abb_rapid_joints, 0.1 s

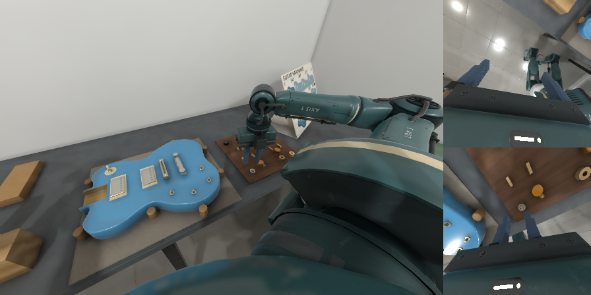R joints 86 97 -82 131 -87 92 -114, 293 -390 70, 1 0 -100, -54 -84 -1, 30. L joints 19 136 6 108 141 -100 17, 279 369 339, 0 0 -100, 0 -100 0, 110. Torso joints 343. Base. Head -43 39. Camera 91 -59 424, 56 -53 -63, -69 -73 0
T_ROB_R: MoveAbsJ [86.0,97.3,-82.4,130.6,-87.2,92.1,-113.8], vmax, fine, tool0;
T_ROB_R: g_MoveTo 30.2;
T_ROB_L: MoveAbsJ [19.0,136.2,6.4,107.5,141.5,-99.9,16.8], vmax, fine, tool0;
T_ROB_L: g_MoveTo 110.0;
Set_torso [343.0];
Set_base [0.0,0.0,0.0];
Set_head [-43.4,39.1];

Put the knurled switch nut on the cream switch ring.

T_ROB_R: MoveAbsJ [84.1,99.4,-84.0,130.8,-89.3,89.4,-115.3], vmax, fine, tool0;
Set_base [0.1,-0.1,0.0];
